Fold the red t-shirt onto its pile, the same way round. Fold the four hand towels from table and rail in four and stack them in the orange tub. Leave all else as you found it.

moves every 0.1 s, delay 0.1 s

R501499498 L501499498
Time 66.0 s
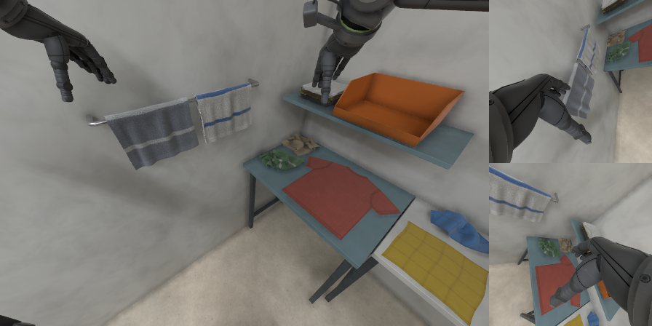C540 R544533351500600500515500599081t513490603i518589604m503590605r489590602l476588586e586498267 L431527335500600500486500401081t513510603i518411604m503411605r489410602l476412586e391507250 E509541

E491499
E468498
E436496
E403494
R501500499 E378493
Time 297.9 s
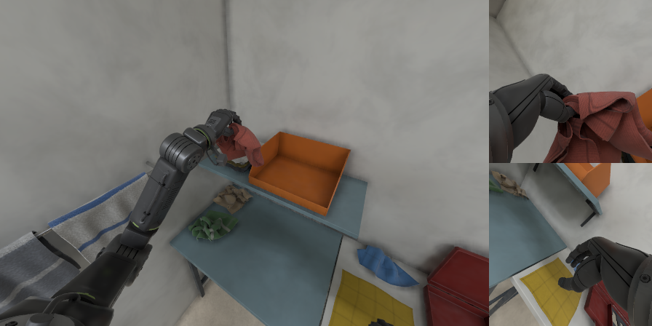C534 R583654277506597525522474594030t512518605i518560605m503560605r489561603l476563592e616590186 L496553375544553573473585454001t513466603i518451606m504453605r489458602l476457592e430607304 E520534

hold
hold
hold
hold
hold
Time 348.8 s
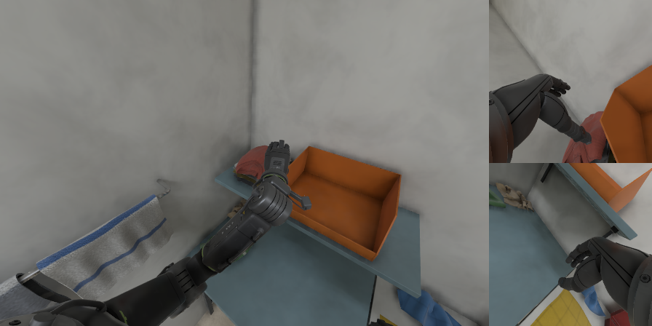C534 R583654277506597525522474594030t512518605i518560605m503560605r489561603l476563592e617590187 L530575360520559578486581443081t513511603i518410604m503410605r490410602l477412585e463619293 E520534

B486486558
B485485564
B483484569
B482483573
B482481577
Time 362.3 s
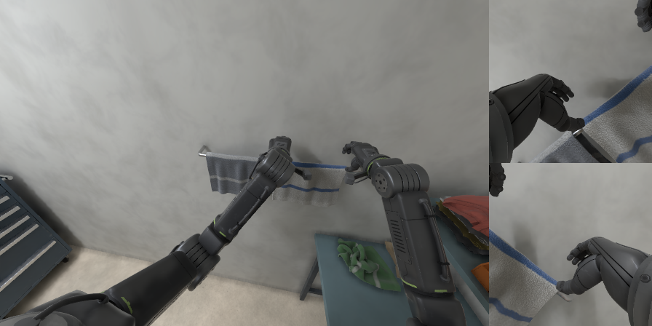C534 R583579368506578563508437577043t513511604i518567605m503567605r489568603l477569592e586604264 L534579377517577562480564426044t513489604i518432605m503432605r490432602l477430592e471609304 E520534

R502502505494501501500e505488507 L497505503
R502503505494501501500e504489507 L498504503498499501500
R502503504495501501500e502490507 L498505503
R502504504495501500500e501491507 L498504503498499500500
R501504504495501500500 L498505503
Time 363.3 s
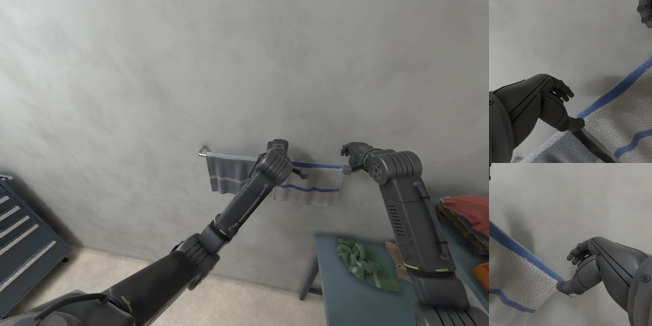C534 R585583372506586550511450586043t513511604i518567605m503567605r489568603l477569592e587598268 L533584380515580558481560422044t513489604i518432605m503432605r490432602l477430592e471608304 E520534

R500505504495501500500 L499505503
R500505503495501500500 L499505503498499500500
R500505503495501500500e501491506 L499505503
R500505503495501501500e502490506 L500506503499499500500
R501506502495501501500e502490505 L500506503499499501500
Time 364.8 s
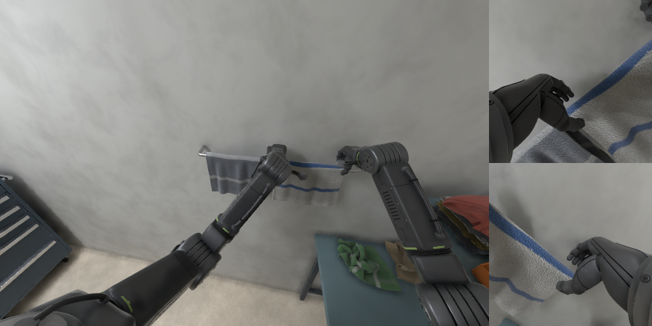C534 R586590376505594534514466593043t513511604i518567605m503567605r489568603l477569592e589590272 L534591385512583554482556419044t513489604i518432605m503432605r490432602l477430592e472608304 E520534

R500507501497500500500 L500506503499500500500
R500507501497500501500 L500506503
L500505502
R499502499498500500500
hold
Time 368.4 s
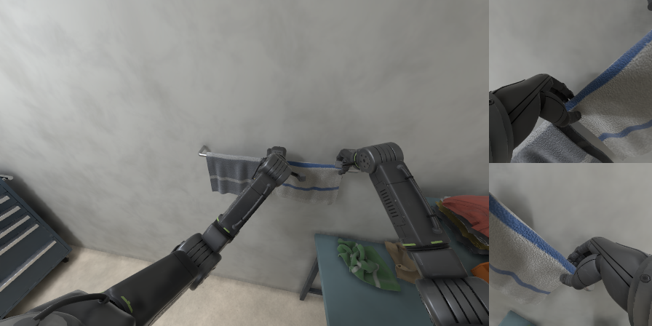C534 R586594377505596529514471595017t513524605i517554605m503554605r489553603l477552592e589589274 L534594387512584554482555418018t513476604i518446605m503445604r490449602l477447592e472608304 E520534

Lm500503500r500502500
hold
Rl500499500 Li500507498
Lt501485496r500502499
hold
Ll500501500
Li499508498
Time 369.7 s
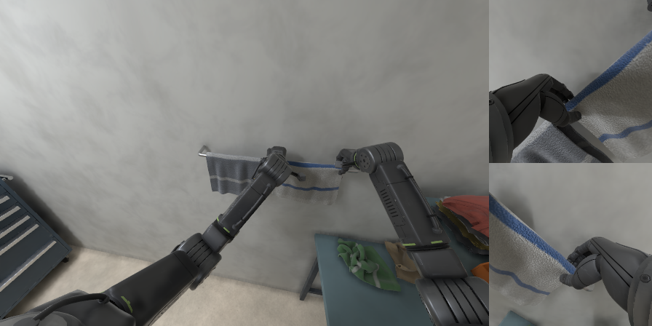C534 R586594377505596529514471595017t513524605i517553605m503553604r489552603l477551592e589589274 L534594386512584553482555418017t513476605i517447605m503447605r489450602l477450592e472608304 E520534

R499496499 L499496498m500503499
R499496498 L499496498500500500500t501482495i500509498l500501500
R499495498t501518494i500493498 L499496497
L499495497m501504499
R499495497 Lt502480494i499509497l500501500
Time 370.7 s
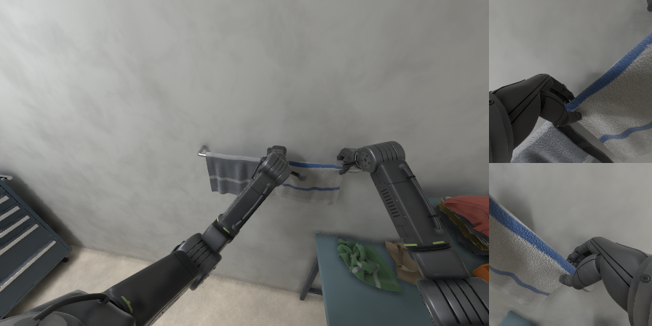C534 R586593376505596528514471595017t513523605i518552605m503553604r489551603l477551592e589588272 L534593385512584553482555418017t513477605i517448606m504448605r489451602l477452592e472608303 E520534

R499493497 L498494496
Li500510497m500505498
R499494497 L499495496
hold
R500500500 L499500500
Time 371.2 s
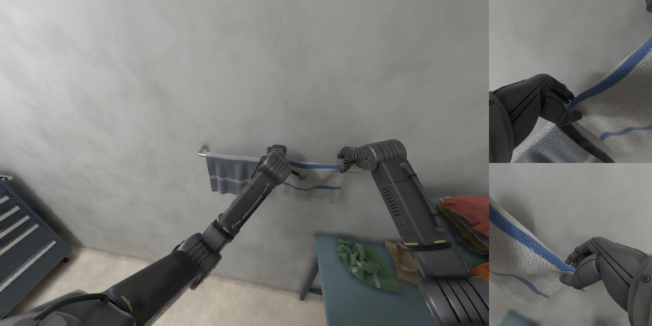C534 R586591376505596529514471595011t513528604i518551605m503553604r490550603l477551592e589588274 L534591385512583554482555419013t513474605i518449606m503449605r489451602l477452592e472608304 E520534

R500501502t501508498 Ll500501500
R500500501 L499501501
R500499500t501509497l500499500
Ri500495499m500497500r500499500 L499500500t500489496
R499499500
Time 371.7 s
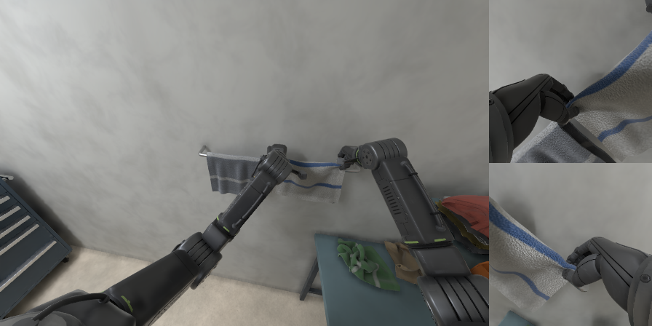C534 R586590377505596529514471595005t513533603i518550604m503553604r490549603l477550592e589587275 L534591385512584554482555418004t514467603i518451605m503451604r489451601l477453592e473608305 E520534

R499499499t501509497
R499498499t501510497m501497499r500498499l500499500 L499499499
Ri499495498
R499498499i499494498m500496498l500499500 L499499499l500501500
R499497499t501510496m500496499l500499500 L499498498
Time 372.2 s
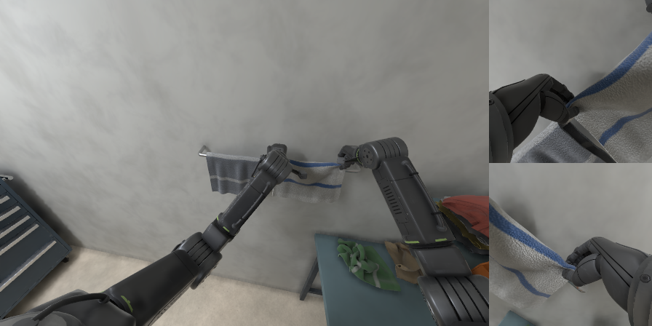C534 R586590376505596529514471595005t513533603i518549605m504552605r490548602l477549592e589587274 L534591384512584553482555418004t514467603i518451605m503451604r489451601l477453592e473608304 E520534

R499496498r500499500 L499497498
R499496498 L499497498
R499496498t501510496r500499500 L498497498m500502499
R499496498 L498497497
R499496497 L498497497
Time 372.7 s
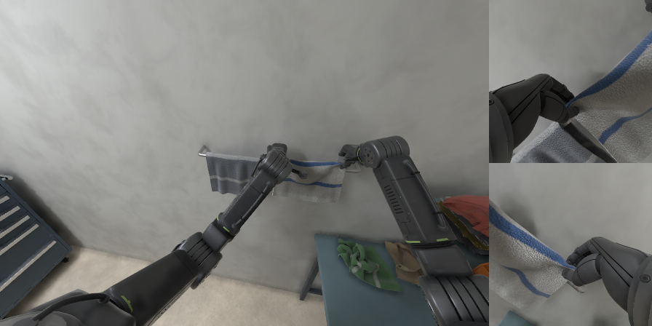C534 R586589376505596529514471595004t514534603i517549605m503551605r490547602l477548592e589587274 L534590384512584553482555418003t514467603i518451605m503451604r489451601l476454592e473608304 E520534

Li499507498
L499498498
hold
Lt501489496
hold
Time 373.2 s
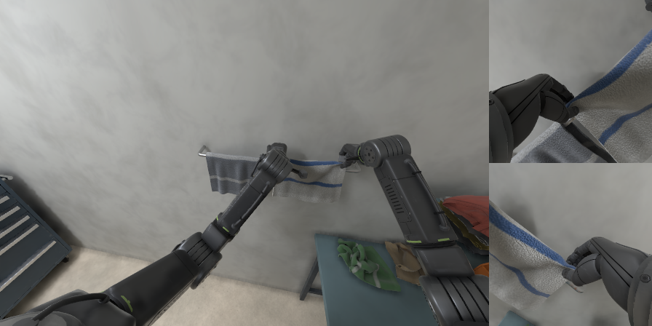C534 R586588375505596529514471595004t514534603i517549605m503551605r490547602l477548592e589587274 L533589383512584553482555418003t513467603i517451605m503451604r489451601l476454592e473608304 E520534

hold
hold
Li500508497
hold
hold
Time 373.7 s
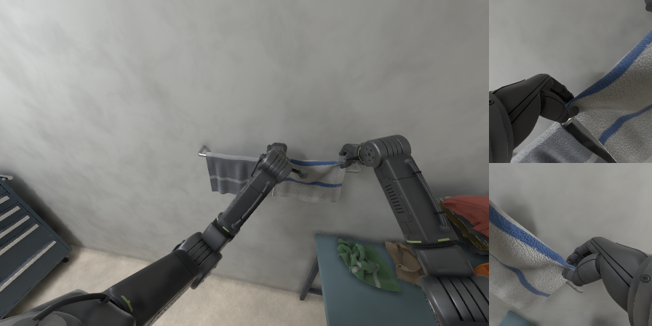C534 R586588375505596529514471595004t514534603i517549605m503551605r490547602l477548592e589587274 L534589383512584553482555418003t514467603i517451605m503451604r489451601l476454592e473608304 E520534

hold
hold
hold
hold
hold
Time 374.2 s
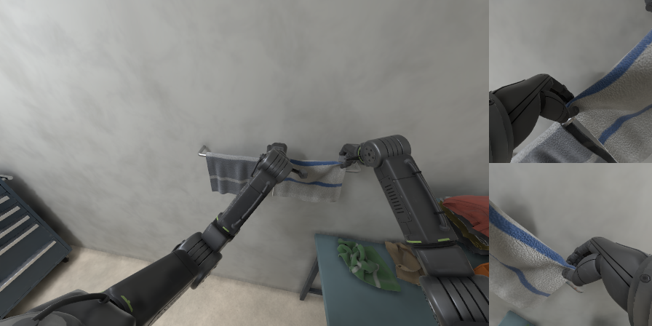C534 R586588375505596529514471595004t514534603i517549605m503551605r490547602l477548592e589587274 L533589383512584553482555418003t514467603i517451605m503451604r489451601l476454592e473608304 E520534

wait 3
R499497498503500500500 L499497498501500500500
R499495497505500499500 L499494498502500500500
R499492495509500499500 L499491496503500500500
R499490492512500498500 L499488494504500499500
R498488489514500498500r500499500 L499487491505500499500
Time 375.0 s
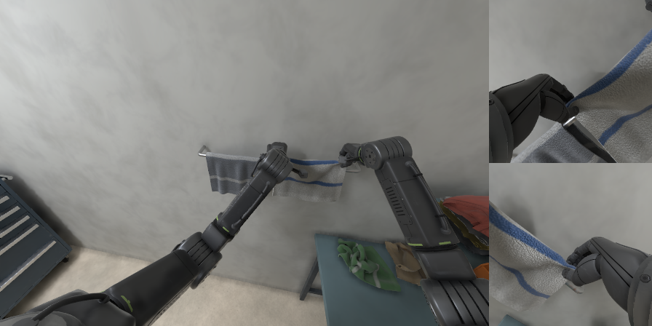C534 R586587375506594535514465593004t514534603i517550605m503552605r490547602l477548592e591590271 L533588383512583555482556419003t514467603i517451605m503451604r489451601l476454592e473608304 E520534

R497488486515500498500 L498486490505500499500
R496487484515500498500 L497486488505500499500
R496487483515500498500l500499500 L497486486505500499500
R496487482515500498500m500496498 L497486484505499499500
R495487481515500498500 L496485483506499499500
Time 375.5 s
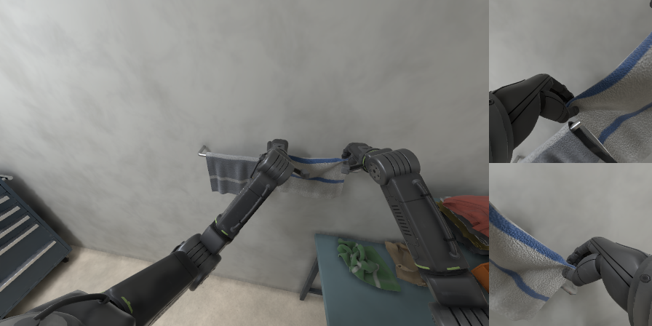C534 R585582370508585553513447584004t514534603i517550605m503552605r489546602l477548592e593598264 L533582379513579561482562423003t514466603i517451605m503451604r489451601l476454592e472609303 E520534

R495487480515500498500 L496485482506500498500e496503499
R495487478515500498500i500493498 L495485481507500498500
R494486475514500498500 L495485478509500498500
R493485472514499498500 L494484474511500498500
R492484469513500498500 L492484469512500497500
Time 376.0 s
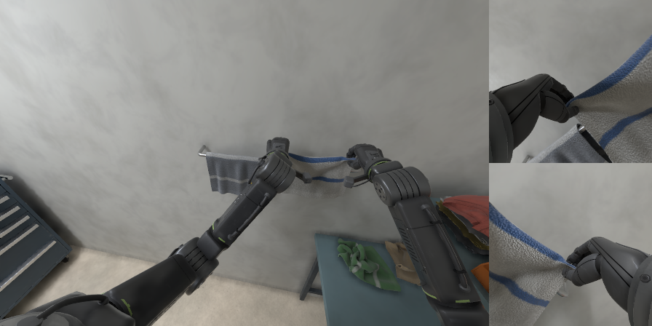C534 R583576363510572569511430571003t514535602i518550605m503551605r490546602l477547592e594605256 L532576372515572568484570430003t514466603i517451605m503451604r489451601l476454592e470611301 E520534

R492484466513500498500 L491484465512500497500
R490487464513500498500t500509497e502517474 L490487464512500497500
R490490463512500498500 L490490463512500497500
R490495463510500498500 L490495464510500498500
R490501463508500499500 L490500465508500498500e485514485
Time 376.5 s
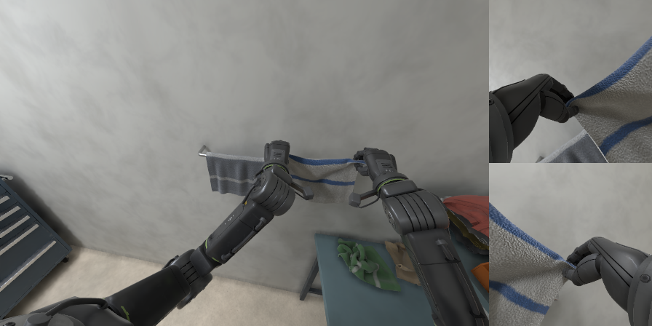C534 R581571351512560579509420559003t514535602i518551605m503551605r490546602l477547592e595611248 L529571361517560578487580441003t514466603i517451605m503451604r489451601l476454592e466616297 E520534

R489505463506501499500 L490505465506501499500
R489509464505501499500i499492497 L489509466505501499500
R489512467504501499500 L489512469504501499500
R490515471504501500500 L490514473504501499500
R491518477502501500500 L492518478
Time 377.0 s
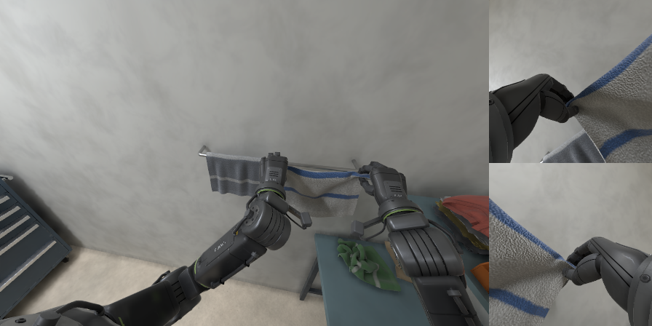C534 R577573336513551585508414551003t514536602i517551605m503552605r489546602l477547592e592620233 L525573347519552583488585449003t514466603i517450605m503451604r489451601l476454592e459623288 E520534

R492522483 L493522483500500500500
R493527488498500500500 L493527487
R494531490 L494531490498500501500
R495530493498500500500 L495530493498500501500
R496526495498500500500 L495526495e487508481
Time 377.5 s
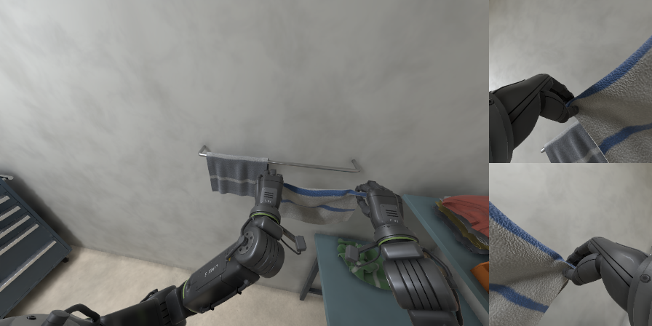C534 R574583330514552585509414551003t514536602i517551605m503552605r490546602l477547592e587625223 L523583341519552583488585450003t514466603i517450605m503451604r489451601l476454592e452628280 E520534

R497517497 L497517497499500500500
L498509498499500500500
hold
hold
hold
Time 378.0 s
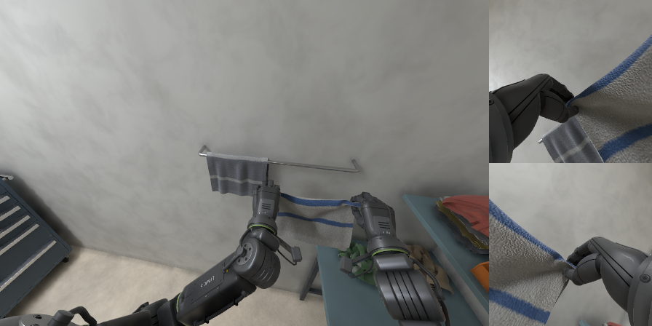C534 R573589330514553584508415552003t514536602i517551605m503552605r490546602l477547592e585626221 L522589340519553582487585448003t514466603i517450605m503451604r489451601l477454592e450629276 E520534

R499499499
hold
hold
hold
hold
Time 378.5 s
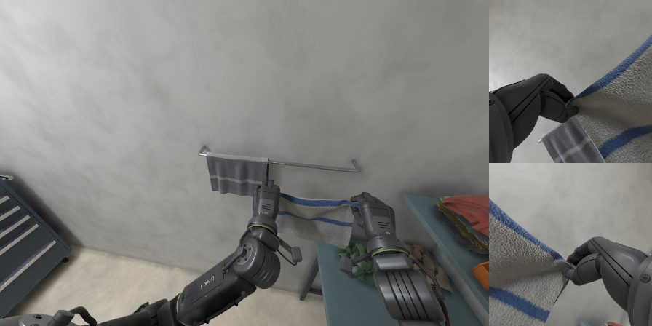C534 R573589330514553584509415552003t514536602i517551605m503552605r490546602l477547592e585626221 L522589340519553582487585448003t514466603i517450605m503451604r489451601l476454592e450629276 E520534

hold
hold
hold
hold
hold
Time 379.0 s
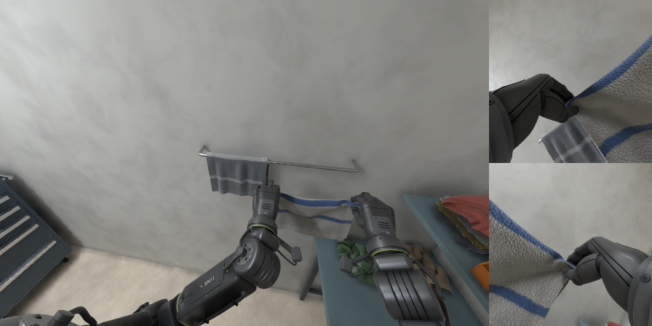C534 R573589330514553584509415552003t514536602i517551605m503552605r490546602l477547592e585626221 L522589340519553582487585448003t514466603i517450605m503451604r489451601l476454592e450629276 E520534

hold
hold
hold
hold
hold
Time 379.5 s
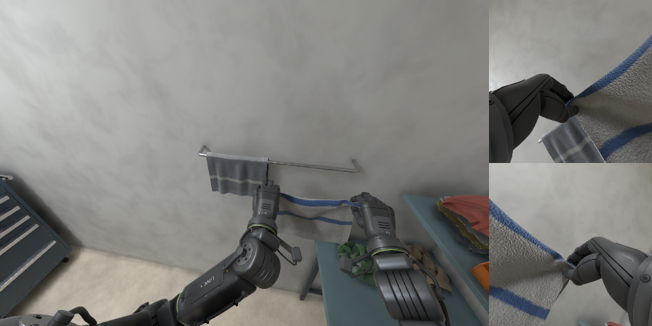C534 R573589330514553584509415552003t514536602i517551605m503552605r490546602l477547592e585626221 L522589340519553582487585448003t514466603i517450605m503451604r489451601l477454592e450629276 E520534

hold
hold
hold
hold
hold
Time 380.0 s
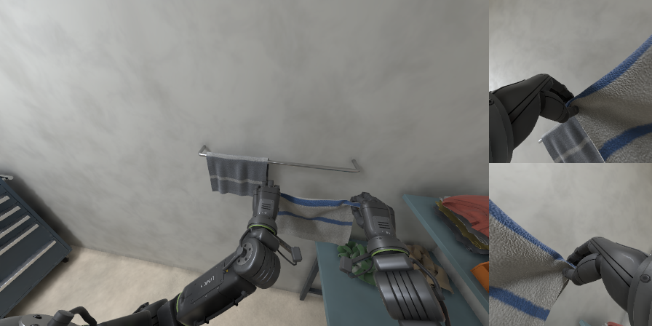C534 R573589330514553584509415552003t514536602i517551605m503552605r490546602l477547592e585626221 L522589340519553582487585448003t514466603i517450605m503451604r489451601l476454592e450629276 E520534

hold
hold
hold
hold
hold
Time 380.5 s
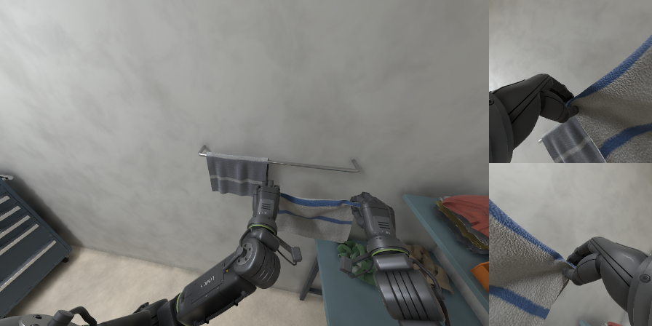C534 R573589330514553584509415552003t514536602i517551605m503552605r490546602l477547592e585626221 L522589340519553582487585448003t514466603i517450605m503451604r489451601l476454592e450629276 E520534

hold
hold
hold
hold
hold
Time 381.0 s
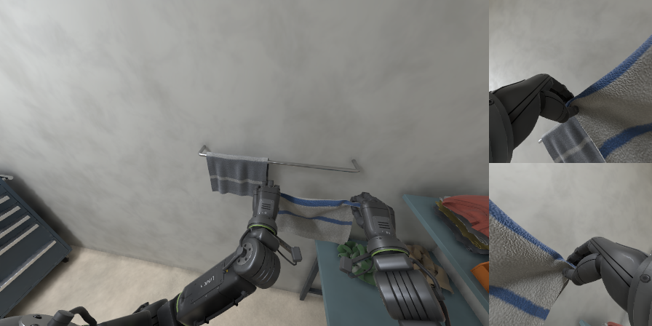C534 R573589330514553584509415552003t514536602i517551605m503552605r490546602l477547592e585626221 L522589340519553582487585448003t514466603i517450605m503451604r489451601l477454592e450629276 E520534

R499508500 L499508499
R498518500499500500500 L498519500499500500500
R497533501498500501500 L498534500498500500500
R497544502497499501500 L497545500497500500500
R497552502496499501500 L497553501497499501500e482503482
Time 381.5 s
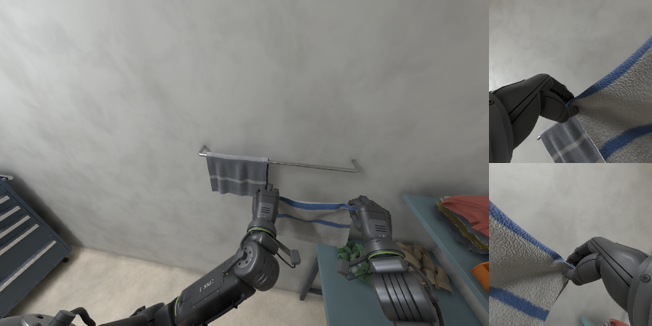C534 R573594330514554583509416553003t514536602i517551605m503552605r490546602l477547592e583627218 L522594340519554582488584447003t514466603i517450605m503451604r489451601l476454592e448630274 E520534

R498556503496499500500 L498556501496499501500
R499557503496499500500 L499558501496499501500
R500558503496499500500 L499558502496499501500
R500558503496499501500 L500558502496500501500
R501558503496500501500 L500558502e495501492
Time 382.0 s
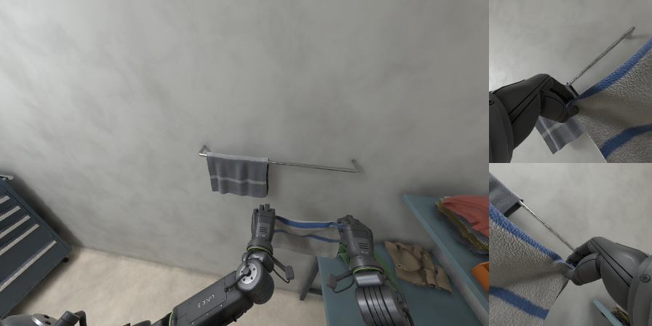C534 R573618332512558580508419558003t514536602i517551605m503551605r489546602l477547592e574631211 L521618341517559579487581443003t514466603i517451605m503451604r489451601l477454592e442631265 E520534

R501558504496500501500 L501558502497500501500e498501495
R501557504 L501558503497500501500e502501497
R502558504497499500500 L503557503496500500500e506501498
R502556504496499500500 L503556503496499500500e508501500
R503549503 L503548503e509501501
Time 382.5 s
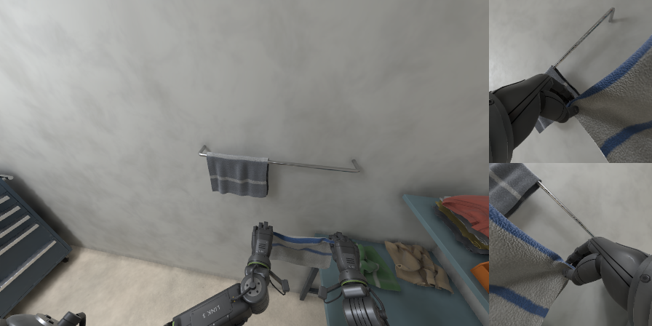C534 R574639334511561578509421561003t514536603i517551605m503551605r489546602l477547592e565633211 L522640343517562577487579440003t514466603i517451605m503451604r489451601l477454592e442632264 E520534

R502538503497500501500 L502538502497500501500
R501524501 L501524501
hold
hold
hold
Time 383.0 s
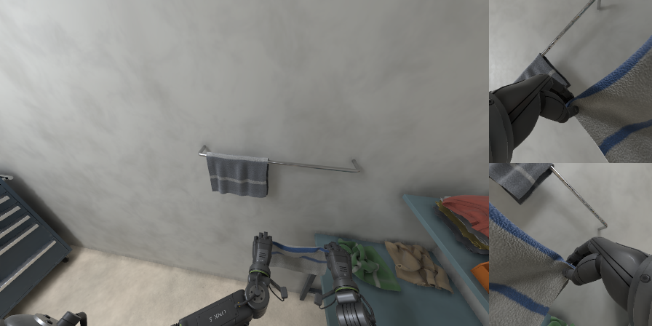C534 R574654335510564576509423564003t514536603i517551605m503551605r489546602l477547592e560634214 L523654344516564575487577437003t514466603i517451605m503451604r489451601l477454592e445632264 E520534

hold
hold
hold
hold
hold
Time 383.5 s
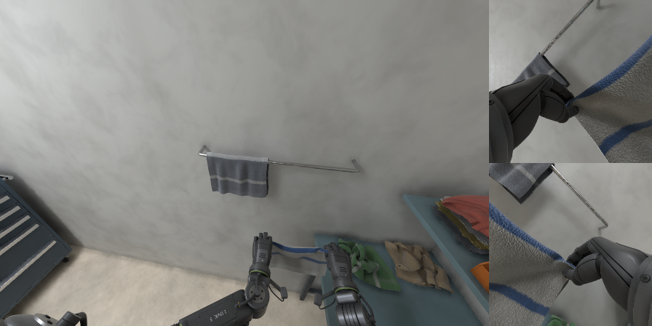C534 R574654335510564576509424564003t514536603i517551605m503551605r489546602l477547592e560634214 L523654344516565575487576437003t514466603i517451605m503451604r489451601l477454592e445632264 E520534

hold
hold
hold
B500500497
B500499488
B500499475
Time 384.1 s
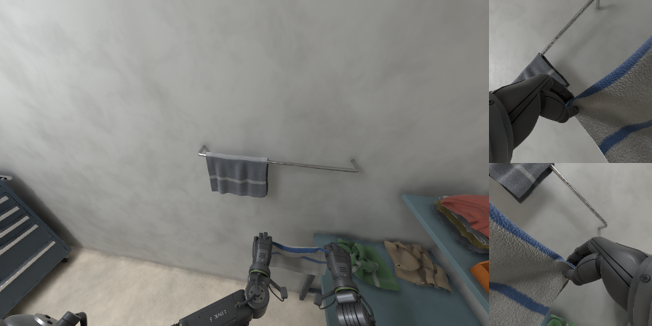C534 R574654335510564576509424564003t514536603i517551605m503551605r490546602l477547592e560634214 L523654344516565575487576437003t514466603i517451605m503451604r489451601l476454592e445632264 E520534

B499499463
B499498453
B499497444
B499497436
B499497429
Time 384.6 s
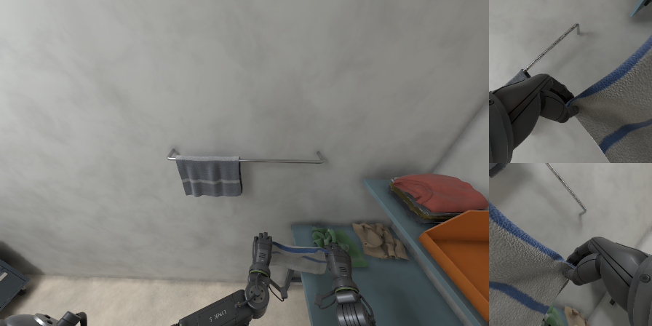C534 R574654335510564576509424564003t514535603i517551605m503551605r489546602l477547592e560634214 L523654344516565575487576437003t514466603i517451605m503451604r489451601l477454592e445632264 E520534

B499497425
B499497424
B499497424
B499497426
B499497431
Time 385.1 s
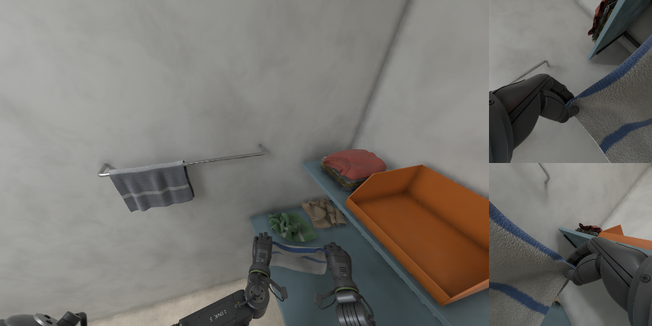C534 R574654335510564576509424564003t514535603i517550605m503552605r489546602l477547592e560634214 L523654344516565575487576437003t515466603i517451605m503451604r489451601l477454592e445632264 E520534

B499498437
B499498445
B499498454
B499498465
B499499476
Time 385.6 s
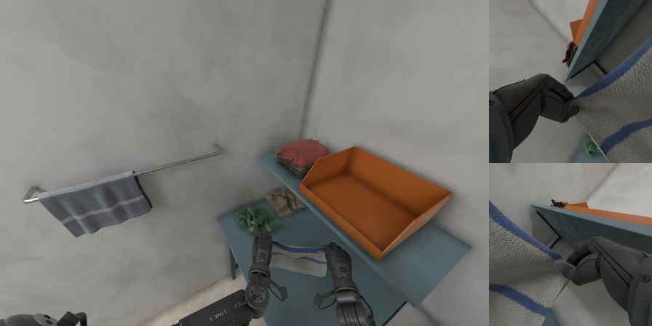C534 R574654335510564576509424564003t513535603i517550605m503552605r489546602l477547592e560634214 L523654344516565575487576437003t515466603i517451605m503451604r489451601l477454592e445632264 E520534

B500500488
hold
hold
hold
hold
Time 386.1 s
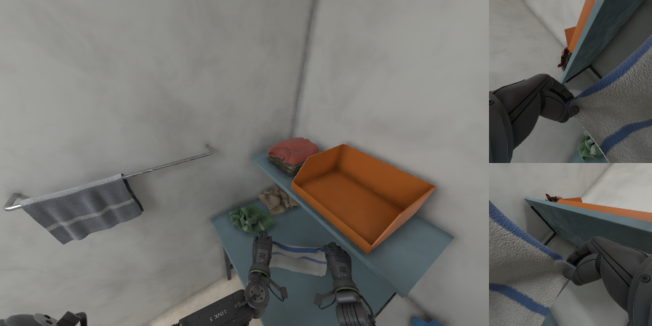C534 R574654335510564576509424564003t513535603i517550605m503552605r489546602l477547592e560634214 L523655344516565575487576437003t515466603i517451605m503451604r489451601l477454592e445632264 E520534

hold
hold
hold
hold
hold
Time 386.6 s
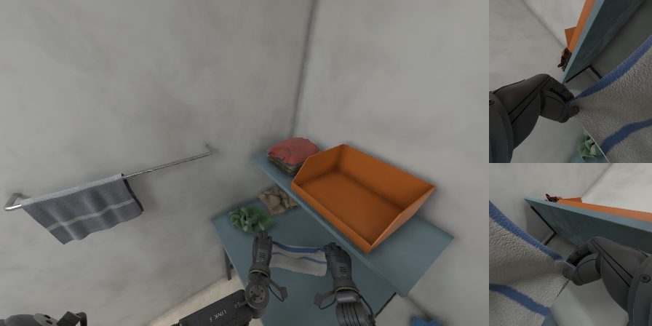C534 R574654335510564576509424564003t513535603i517550605m503552605r489546602l477547592e560634214 L523654344516565575487576437003t515466603i517451605m503451604r489451601l477454592e445632264 E520534

hold
hold
hold
hold
hold
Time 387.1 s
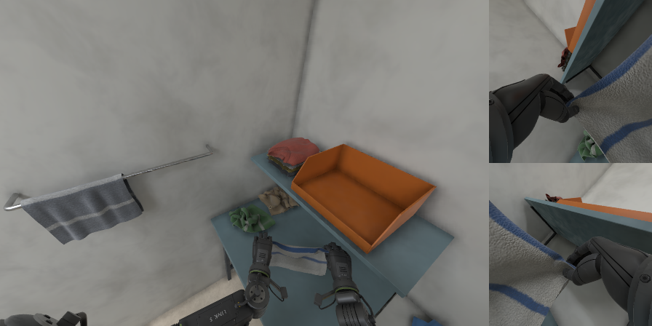C534 R574654335510564576509424564003t513535603i517550605m503552605r489546602l477547592e560634214 L523654344516565575487576437003t515466603i517451605m503451604r489451601l477454592e445632264 E520534

hold
hold
hold
hold
hold
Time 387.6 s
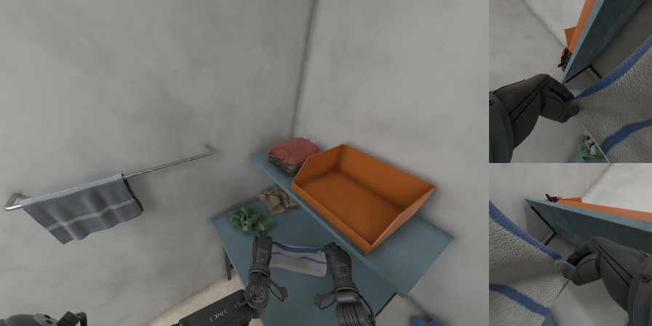C534 R574654335510564576509424564003t513535603i517550605m503552605r489546602l477547592e560634214 L523654344516565575487576437003t515466603i517451605m503451604r489451601l477454592e445632264 E520534

hold
hold
hold
R500500504 L500500504
R501502509 L501502509
R502504516 L502504516
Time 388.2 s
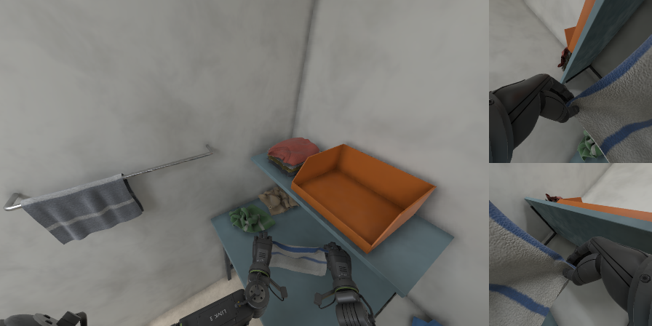C534 R574654336510564576509424564003t513535603i517550605m503552605r489546602l477547592e560634214 L523655345516565575487576437003t515466603i517451605m503451604r489451601l477454592e445632264 E520534

R503507522 L502506522
R503508525 L502508525
R503509527 L502509526
R503509526500499500500 L503509526500499500500
R503510526 L504510526
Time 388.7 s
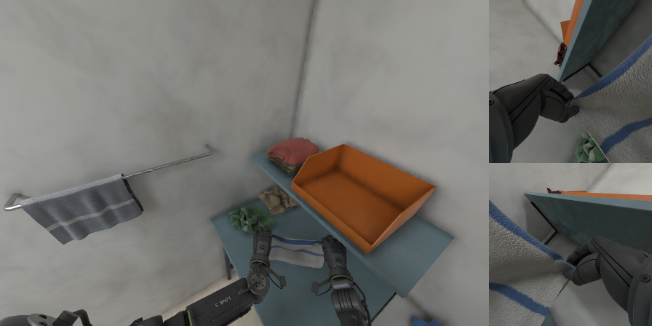C534 R576658346510564576509423564003t513535603i517550605m503552605r489546602l477547592e559633226 L524658355516564575487576437003t515466603i517451605m503451604r489451601l477454592e449631271 E520534

R505511527 L504511527
R504512529 L504511528
R504513527 L504512527
R502514522e499488534 L503514522
R500517509e501492522 L501518510
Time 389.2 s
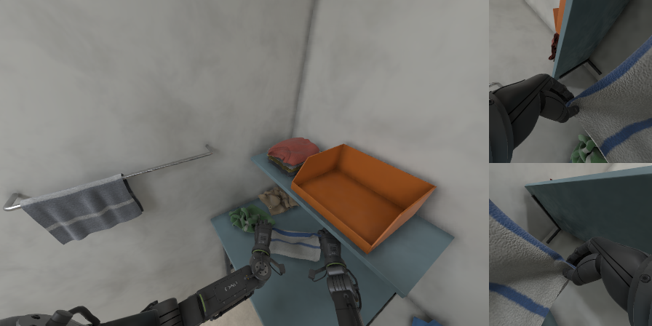C534 R578663356510564576509423564003t513535603i517550605m503552605r489546602l477547592e558630237 L526663365515564575487576437003t515466603i517451605m503451604r489451601l477454592e455629277 E520534

R498520497e501496509 L499520497
R498521486e501501498 L498521486
R497520480499500500500e502504491 L497520480
R497519477498500500500e502505485 L496519477499500500500
R496517476498500500500e501506483 L496517476498500501500
